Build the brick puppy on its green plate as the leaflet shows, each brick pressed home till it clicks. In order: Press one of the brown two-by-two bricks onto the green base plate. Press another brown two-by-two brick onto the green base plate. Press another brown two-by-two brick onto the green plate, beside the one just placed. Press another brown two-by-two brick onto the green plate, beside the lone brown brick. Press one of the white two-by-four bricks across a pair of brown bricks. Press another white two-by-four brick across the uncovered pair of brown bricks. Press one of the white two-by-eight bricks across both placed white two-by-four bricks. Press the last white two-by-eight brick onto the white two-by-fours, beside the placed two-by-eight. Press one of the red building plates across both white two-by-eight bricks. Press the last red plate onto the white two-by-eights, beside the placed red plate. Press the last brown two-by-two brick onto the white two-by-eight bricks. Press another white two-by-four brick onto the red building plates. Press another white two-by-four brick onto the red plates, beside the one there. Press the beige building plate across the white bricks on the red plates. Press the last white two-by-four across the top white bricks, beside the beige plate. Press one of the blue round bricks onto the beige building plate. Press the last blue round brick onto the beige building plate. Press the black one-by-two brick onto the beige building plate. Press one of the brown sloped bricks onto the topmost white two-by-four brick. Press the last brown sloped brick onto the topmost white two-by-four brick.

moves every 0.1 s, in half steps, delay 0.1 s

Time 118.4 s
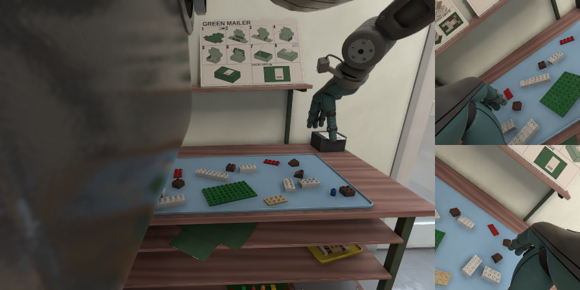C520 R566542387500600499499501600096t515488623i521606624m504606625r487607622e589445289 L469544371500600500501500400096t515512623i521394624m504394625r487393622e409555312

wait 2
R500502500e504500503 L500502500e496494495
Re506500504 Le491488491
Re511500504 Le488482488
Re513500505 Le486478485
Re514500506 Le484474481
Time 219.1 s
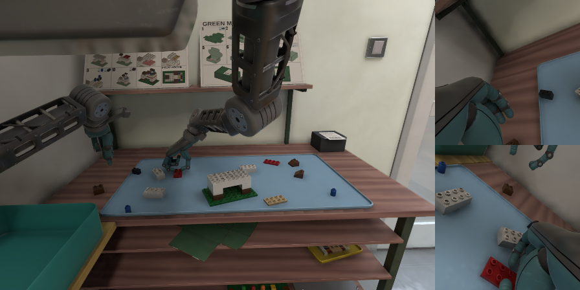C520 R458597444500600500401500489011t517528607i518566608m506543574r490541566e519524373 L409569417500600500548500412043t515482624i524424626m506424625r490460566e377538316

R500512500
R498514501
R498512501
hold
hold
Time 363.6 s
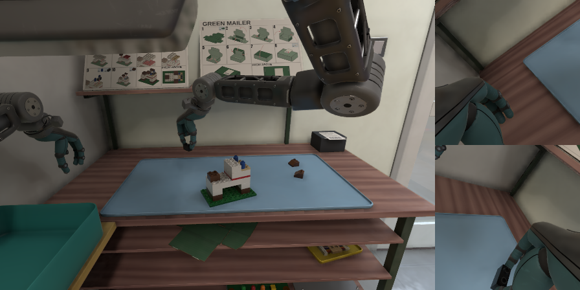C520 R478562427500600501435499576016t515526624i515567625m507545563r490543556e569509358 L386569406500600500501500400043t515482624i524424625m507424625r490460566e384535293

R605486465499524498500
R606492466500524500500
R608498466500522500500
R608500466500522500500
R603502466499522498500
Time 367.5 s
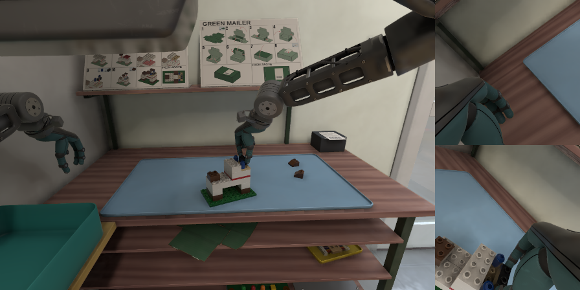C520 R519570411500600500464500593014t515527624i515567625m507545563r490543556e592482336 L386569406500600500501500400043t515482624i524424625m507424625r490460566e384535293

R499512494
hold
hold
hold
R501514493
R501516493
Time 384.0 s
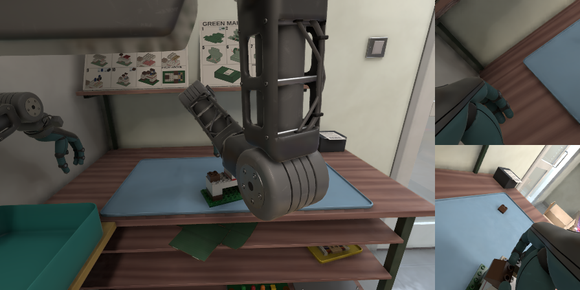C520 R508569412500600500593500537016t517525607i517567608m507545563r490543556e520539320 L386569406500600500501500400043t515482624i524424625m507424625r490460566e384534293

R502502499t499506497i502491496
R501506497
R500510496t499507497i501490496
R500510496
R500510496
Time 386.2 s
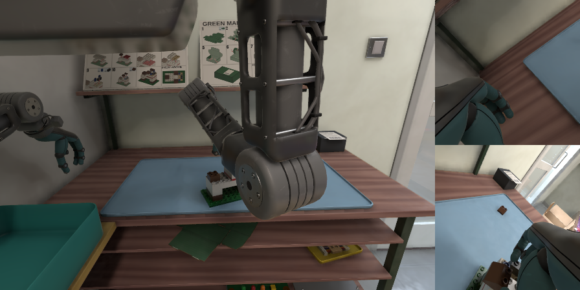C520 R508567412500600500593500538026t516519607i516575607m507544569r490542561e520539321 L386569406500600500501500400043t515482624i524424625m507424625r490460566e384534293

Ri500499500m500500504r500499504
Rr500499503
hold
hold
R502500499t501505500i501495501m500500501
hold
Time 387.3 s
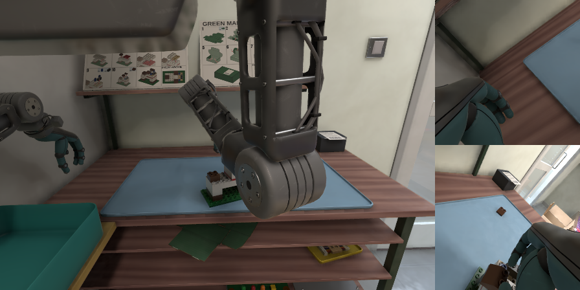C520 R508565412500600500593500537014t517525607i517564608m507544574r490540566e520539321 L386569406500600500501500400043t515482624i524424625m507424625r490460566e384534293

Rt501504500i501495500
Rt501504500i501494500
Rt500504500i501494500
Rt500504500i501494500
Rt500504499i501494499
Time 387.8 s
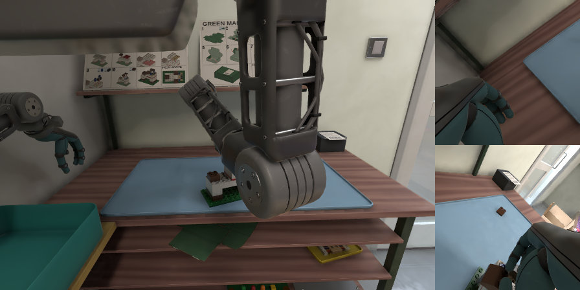C520 R508565412500600500593500537003t518532607i519555608m507544574r490540566e520539321 L386569406500600500501500400043t515482624i524424625m507424625r490460566e384534293

Rt500504499i500496499
R500502500t500504500
R501506497t500504500
R502510495t500504500
R501512493t500504500
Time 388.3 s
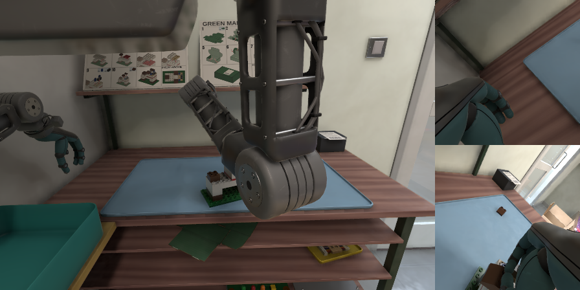C520 R508566412500600500593500538000t518538607i519551608m507544574r490540566e520539320 L386569406500600500501500400043t515482624i524424625m507424625r490460566e384534293

R501512493t500505500
R499514494t500502500
R501514493t500502498i500497499m500500499r500500499
R501516493t500505497i501494498m500500497r500500497
R500516491t501507496i502493497
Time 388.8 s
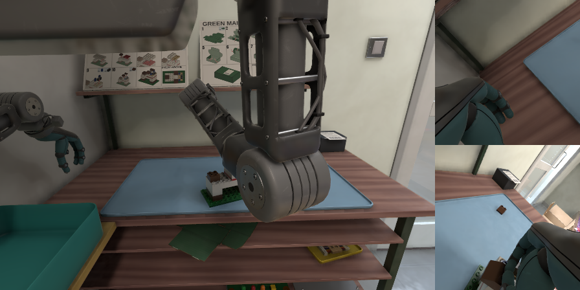C520 R508568411500600501593499537000t518540606i519551606m507544574r490540565e520539319 L386569406500600500501500400043t515482624i524424625m507424625r490460566e384534293

Rm500500497r500500497
Rm500500497r500500497
Ri497496499m500500497r500500497
Rm500500497r500500497
Rm500500497r500501497
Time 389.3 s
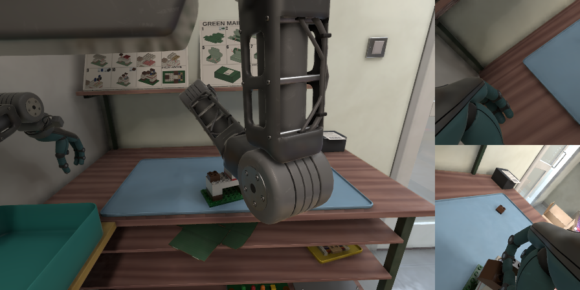C520 R508568411500600501593499537000t517540605i521550606m507544568r490540560e520539318 L386569406500600500501500400043t515482624i524424625m507424625r490460566e384534293

R500510496i500494497m500500497r500501497
R499506503m500500497
R500500509m500500497r500501498
R500494509t501503499i500497499m500500497r500501498
R499480507t501501500i500499500m500501499r500501500
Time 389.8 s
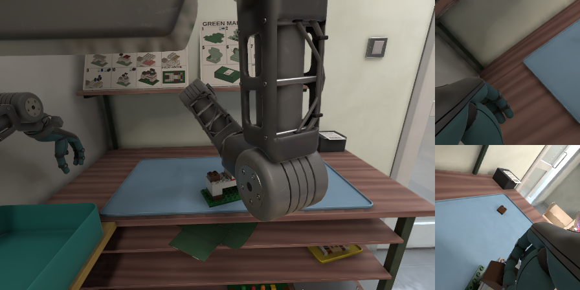C520 R508568412500600500593500538000t517540605i520550607m507544563r490542556e520539321 L386569406500600500501500400043t515482624i524424625m507424625r490460566e384534293

R499462503t501501500i500499500m500501502r500500502
R500452500m500500503r500499503
R500456500i500499499m500499503r500499503
R500470500i500499499m500499503
R500486500r500500502
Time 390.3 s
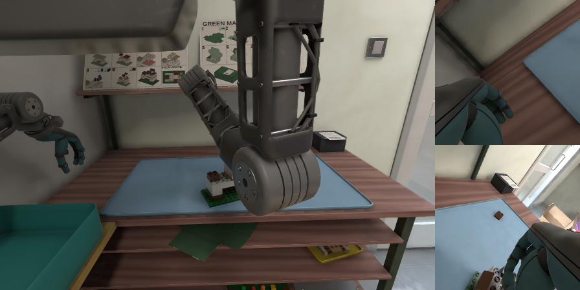C520 R508558413500600500593500537000t517539606i519551607m507544567r490541559e519539323 L386569406500600500501500400043t515482624i524424625m507424625r490460566e384534293

hold
hold
hold
R513502509500492500500t500500499i500501500m500500501
R529502519500484500500t500492502i499511501m500500502r500499502
R549500532500472500500t499484502i498520501r500499505e553496503
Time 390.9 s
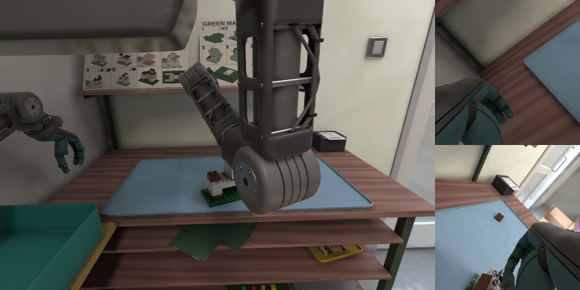C520 R511558414500600500591500542000t517537606i519554607m507543569r490541561e521539324 L386569406500600500501500400043t515482624i524424625m507424625r490460566e384534293

R561500539500464500500t499480500i497522500m500500502r500499505e568492503
R577502549500456500500t498486499i498516499m499500505e582486500
R587504556501450502500t500492499e587480500
R592510557501446502500t500498500i499502500e590474498
R592518557502446499500e589470499
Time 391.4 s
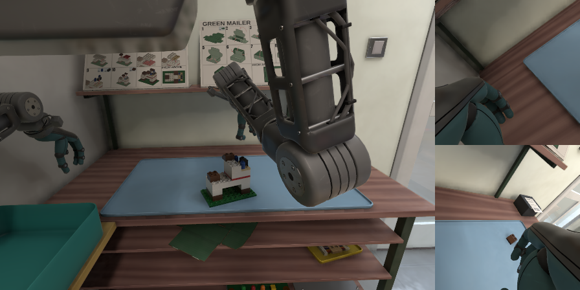C520 R530559426500600499568501573029t516517607i516577607m506543574r490540566e541535324 L386569406500600500501500400043t515482624i524424625m507424625r490460566e384534293

R587532556502450499500e582466500
R584544555501452502500
R583552553501452502500
R583554551502452499500
R581554552502452499500
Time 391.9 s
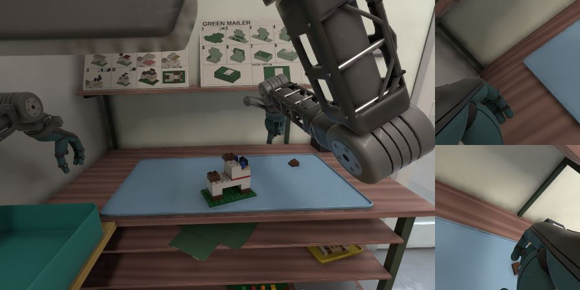C520 R551570440500600500531500595028t516517607i516577608m506543574r490540566e559526327 L386569406500600500501500400043t515482624i524424625m507424625r490460566e384534293

R581554552501452502500
R582554554501454502500
R580554550500454500500
R573550545502460499500
R563542538502466499500
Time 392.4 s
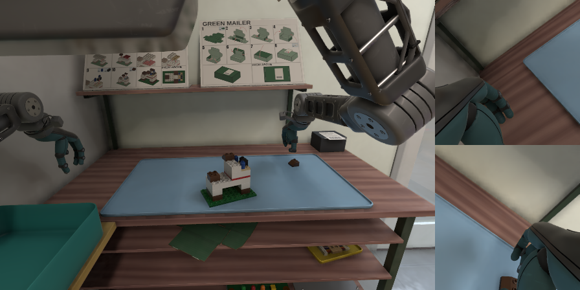C520 R571583452500600499492501600028t516517607i516577608m506543574r490540566e570516341 L386569406500600500501500400043t515482624i524424625m507424625r490460566e384534293

R547534528502474499500
R534526519500480500500
R519520511500488500500
R510514506500494500500
hold
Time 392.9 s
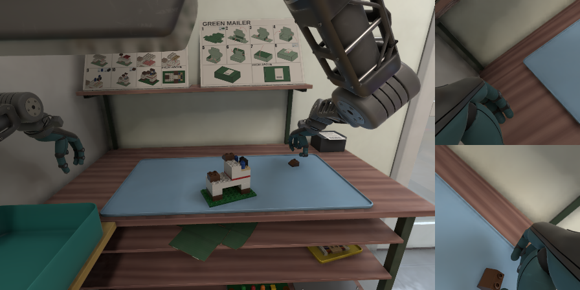C520 R579589457500600500477500597028t516517607i516577608m506543574r490540566e568514351 L386569406500600500501500400043t515482624i524424625m507424625r490460566e384534293

hold
hold
hold
R498508501
R498518501
R498530501
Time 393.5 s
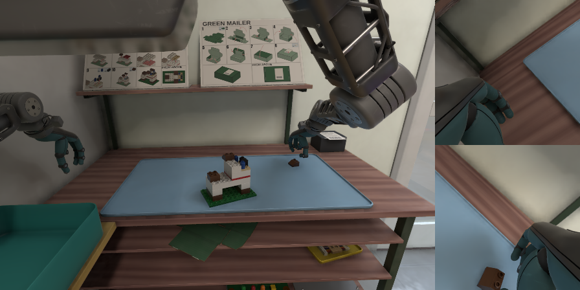C520 R579590457500600500476500597028t516517607i516577608m506543574r490540566e567515352 L386569406500600500501500400043t515482624i524424625m507424625r490460566e384534293

R500536500
R500530500
R500518500501500497500
hold
hold
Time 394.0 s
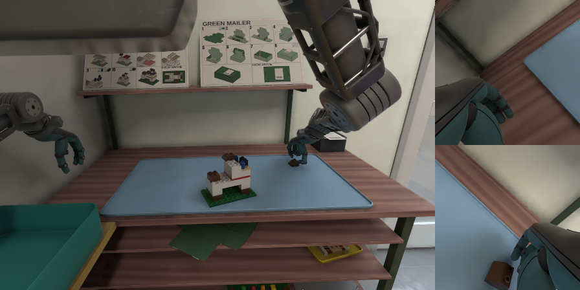C520 R579597457500600500476500597028t516517607i516577608m506543574r490540566e564516354 L386569406500600500501500400043t515482624i524424625m507424625r490460566e384534293

hold
hold
R501504502t501506500i501495500
R499506503498498501500
Ri501495500
Ri500495500
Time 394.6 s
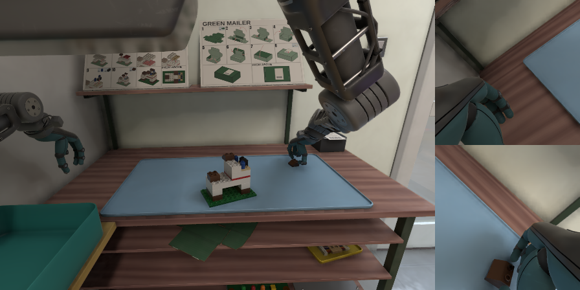C520 R579597457500600500476500597022t517521607i517573608m506543574r490540566e564516354 L386569406500600500501500400043t515482624i524424625m507424625r490460566e384534293

Ri500495500
Rt500499500i501495500
Rt499495500i500495500
Ri500495500
Ri501495500
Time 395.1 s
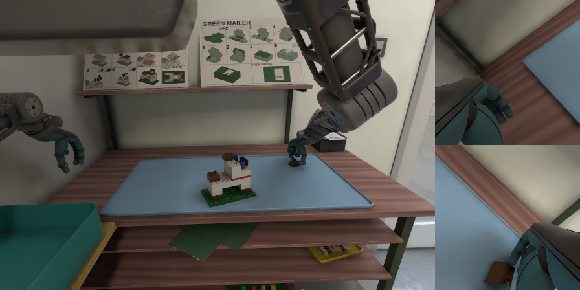C520 R578597457500600499476501597019t516520607i517565608m506543574r490540566e564516355 L386569406500600500501500400043t515482624i524424625m507424625r490460566e384534293

Ri501495500
Ri500495500
Rt501501499i500499499
Rt500505499i500498498m500500499r500500499
Ri500497498m500500497r500500497
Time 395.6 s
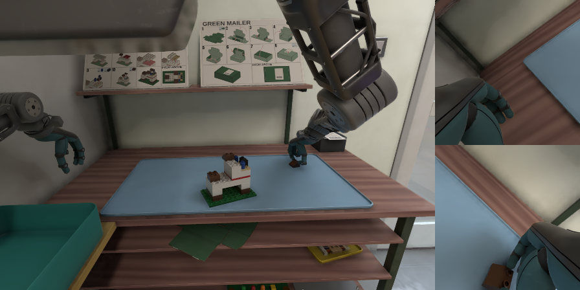C520 R578597457500600500476500597019t517519607i518561608m506543574r490540566e564516355 L386569406500600500501500400043t515482624i524424625m507424625r490460566e384534293

Ri501495498
R500502500t500504498m500500497r500500497
Ri502493496m500500497r500500497
R500494500t499505498i501492496m501500497
R498478501i501491496m501500497r500500497
